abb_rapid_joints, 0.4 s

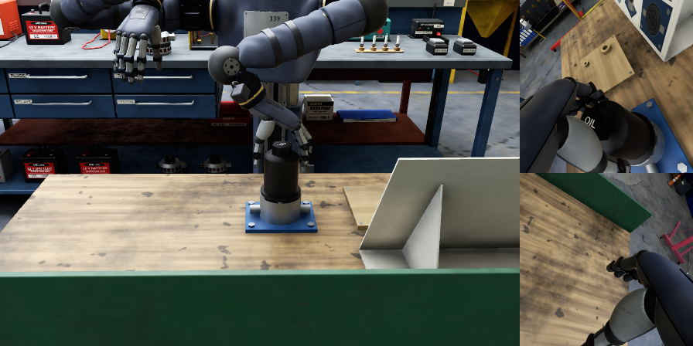R joints 92 54 -66 127 -110 97 -113, 472 -190 290, 0 0 -100, 100 0 0, 96, tips 15 -12 123, 21 106 124, 4 106 125, -13 107 122, -28 104 102. L joints 101 9 -113 73 98 -109 166, 549 120 140, 0 0 -100, 30 -95 0, 80, tips 15 1 125, 21 -94 126, 4 -95 126, -13 -94 122, -28 -96 107. Torso joints 725. Camera 1455 265 551, -88 -18 -43, -21 98 1
T_ROB_R: MoveAbsJ [91.6,54.3,-66.5,127.1,-109.7,96.8,-112.6], vmax, fine, tool0;
T_ROB_R: g_MoveTo 96.0;
T_ROB_R: Set_thumb [14.9,-12.0,123.1];
T_ROB_R: Set_index [21.1,105.6,124.2];
T_ROB_R: Set_middle [3.9,106.3,125.3];
T_ROB_R: Set_ring [-12.5,106.7,121.6];
T_ROB_R: Set_little [-28.1,104.4,102.2];
T_ROB_L: MoveAbsJ [100.8,9.4,-113.3,72.8,98.2,-109.3,165.9], vmax, fine, tool0;
T_ROB_L: g_MoveTo 80.0;
T_ROB_L: Set_thumb [15.1,0.8,124.5];
T_ROB_L: Set_index [21.1,-93.9,125.6];
T_ROB_L: Set_middle [4.0,-94.5,125.8];
T_ROB_L: Set_ring [-12.7,-94.4,121.9];
T_ROB_L: Set_little [-28.1,-96.1,106.6];
Set_torso [724.6];

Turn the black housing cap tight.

T_ROB_R: MoveAbsJ [91.5,54.5,-66.5,127.0,-109.6,96.7,-112.8], vmax, fine, tool0;
T_ROB_L: MoveAbsJ [101.9,9.4,-114.4,74.8,97.2,-107.7,162.7], vmax, fine, tool0;
T_ROB_L: g_MoveTo 51.4;
T_ROB_L: Set_thumb [15.1,-12.8,124.6];
T_ROB_L: Set_index [21.1,-88.3,125.6];
T_ROB_L: Set_middle [3.9,-82.5,125.5];
T_ROB_L: Set_ring [-12.6,-80.9,121.9];
T_ROB_L: Set_little [-27.4,-85.3,108.8];
